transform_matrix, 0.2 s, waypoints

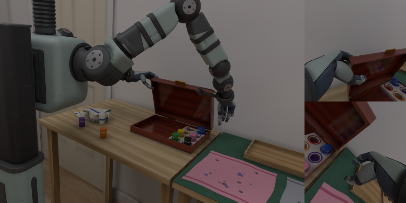R 430 -542 127, 1 -1 -100, 98 -22 1, 40, tips 12 13 105, 20 65 106, 5 65 105, -8 34 55. L 507 -200 203, 8 -84 -53, -92 14 -36, 46, tips 13 -10 104, 18 -69 105, 3 -69 105, -10 -69 102. Base. Camera -525 -651 470, 87 39 -30, 43 -90 8
right matrix: 0.217 0.976 0.008 0.430 0.976 -0.217 -0.007 -0.542 -0.005 0.009 -1.000 0.127; gripper: 0.040; thumb: 0.012 0.013 0.105; index: 0.020 0.065 0.106; middle: 0.005 0.065 0.105; ring: -0.008 0.034 0.055
left matrix: -0.376 -0.923 0.078 0.507 -0.522 0.142 -0.841 -0.200 0.766 -0.357 -0.535 0.203; gripper: 0.046; thumb: 0.013 -0.010 0.104; index: 0.018 -0.069 0.105; middle: 0.003 -0.069 0.105; ring: -0.010 -0.069 0.102
base: 0.000 0.000 0.000

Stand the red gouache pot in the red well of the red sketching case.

right matrix: 0.207 0.978 0.007 0.430 0.978 -0.207 -0.006 -0.542 -0.004 0.008 -1.000 0.127; middle: 0.005 0.064 0.105; ring: -0.008 0.034 0.056
left matrix: -0.538 -0.822 0.184 0.457 -0.492 0.129 -0.861 -0.193 0.684 -0.554 -0.474 0.176; middle: 0.004 -0.069 0.105
base: 0.000 0.000 -0.001
